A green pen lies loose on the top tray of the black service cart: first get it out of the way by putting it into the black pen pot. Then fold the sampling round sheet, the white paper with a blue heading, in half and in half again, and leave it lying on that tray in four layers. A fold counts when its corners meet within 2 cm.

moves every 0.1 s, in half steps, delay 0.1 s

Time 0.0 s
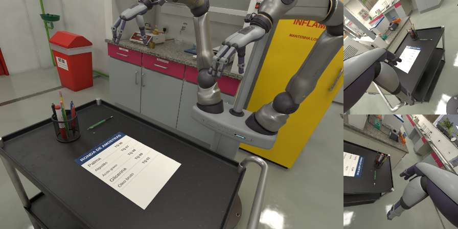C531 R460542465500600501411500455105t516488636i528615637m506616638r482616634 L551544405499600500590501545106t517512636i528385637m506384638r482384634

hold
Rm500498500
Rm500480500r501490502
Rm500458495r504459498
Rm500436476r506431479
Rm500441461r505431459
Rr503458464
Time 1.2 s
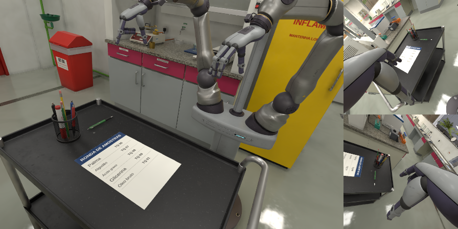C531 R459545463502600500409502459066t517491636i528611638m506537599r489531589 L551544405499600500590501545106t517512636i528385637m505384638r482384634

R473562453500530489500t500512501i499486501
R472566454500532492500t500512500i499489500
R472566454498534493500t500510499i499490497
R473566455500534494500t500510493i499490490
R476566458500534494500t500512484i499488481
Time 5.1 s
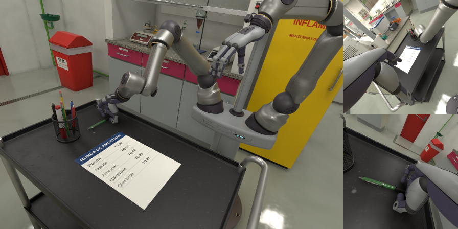C531 R440625431492599489427501568011t517527613i525575614m505536598r489530588 L551544405499600500590501545106t517512636i528385637m506384638r482384634

R500504500
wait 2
Rt500505500i499495500
R500502500
hold
Ri500495500
Rt500502500i500495500
Rt500502500i500495500
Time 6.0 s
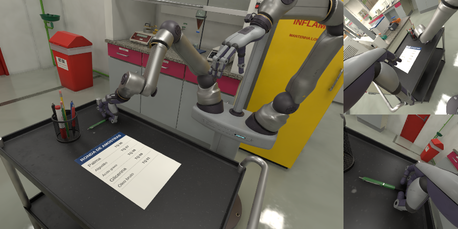C531 R440625431492599489427502568002t517533613i525567614m505536598r489530588 L551544405499600500590501545106t517512636i528385637m505384638r482384634

Rt500503500i500495500
Rt500503500i500495500
R500502500t500504500i500495500
Ri500495500
Rt500504500i500495500
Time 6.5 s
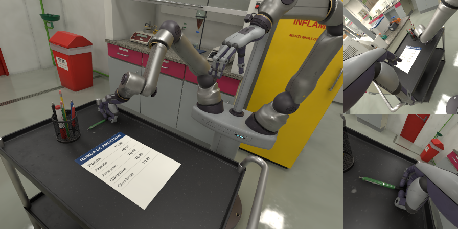C531 R441625431492599489427501568000t517537613i524560614m505536598r489530588 L551544405499600500590501545106t517512636i528385637m505384638r482384634

Rt500499500i500500499
Rt500501499i500499499m500499498r500500498
Rt501503498i500498498m500498495r500498495
hold
Rt500503499i500496498m500498495r500499495
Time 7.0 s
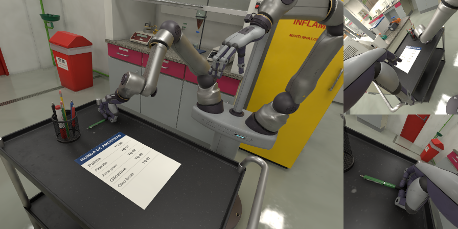C531 R441626431492599489427502568000t518538612i524559614m505535595r489529585 L551544405499600500590501545106t517512636i528385637m506384638r482384634

Rm500498495r500499495
Rm500498495r500499495
Rm500498495r500499495
R500498500m500499495r500499495
R500496500m500499495r500499495
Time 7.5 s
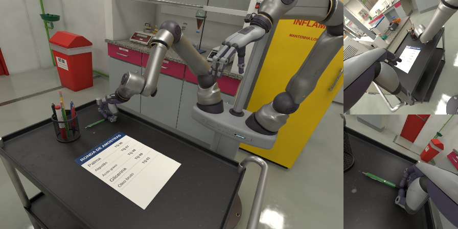C531 R441625431492599489427502568000t518539613i524559614m505532588r489528578 L551544405499600500590501545106t517512636i528385637m506384638r482384634

R500492500m500499495r500500495
R500486500m500499495r500500496
R500482500
R500478500m500500497r500500498
R500472500
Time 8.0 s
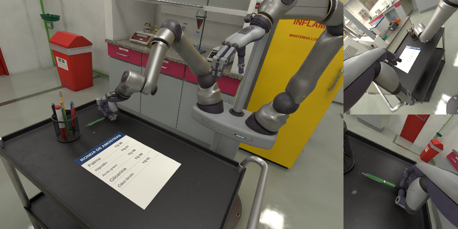C531 R441621431492599489427501568000t518539613i524559614m505531581r489527571 L551544405499600500590501545106t517512636i528385637m506384638r482384634

R500466500
R500472500
hold
hold
R500500500
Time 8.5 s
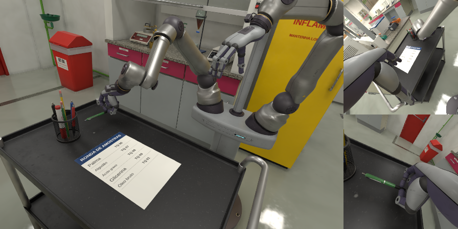C531 R441616431492599489427501568000t518539613i524559614m505531580r489527571 L551544405499600500590501545106t517512636i528385637m505384638r482384634

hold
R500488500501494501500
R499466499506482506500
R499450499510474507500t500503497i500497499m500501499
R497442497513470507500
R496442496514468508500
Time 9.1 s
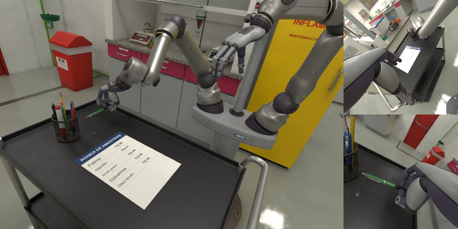C531 R440608431489599493418495557000t518539613i524559614m506532579r489527571 L551544405499600500590501545106t517512636i528385637m506384638r482384634

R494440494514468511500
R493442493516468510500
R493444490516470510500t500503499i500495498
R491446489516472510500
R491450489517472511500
